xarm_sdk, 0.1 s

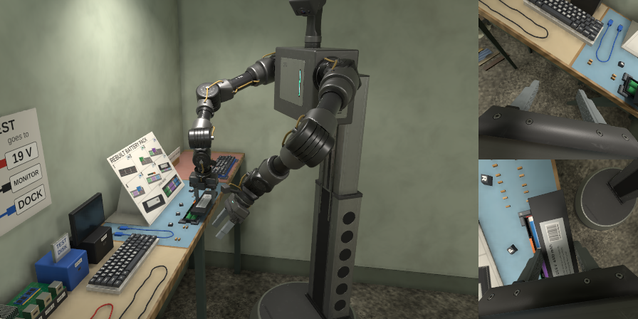R 476 -56 44, -8 -19 -98, -89 46 -2, 58. L 503 270 79, 64 -6 -77, -9 -100 0, 73. Base. Camera 773 1378 703, -28 -91 -31, -96 30 0
right.set_servo_cartesian([476.3, -56.3, 44.2, -179.0, -12.0, -117.9])
right.set_gripper_position(448)
left.set_servo_cartesian([503.0, 269.9, 79.1, 179.8, -40.1, -5.0])
left.set_gripper_position(563)
base.move(0.0, 0.0, 0.0)

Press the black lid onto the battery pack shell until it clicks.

right.set_servo_cartesian([505.0, -55.1, 39.1, -177.8, -11.7, -118.1])
right.set_gripper_position(387)
left.set_servo_cartesian([503.1, 269.8, 79.1, 179.8, -40.1, -5.1])
base.move(0.0, -0.1, 0.0)
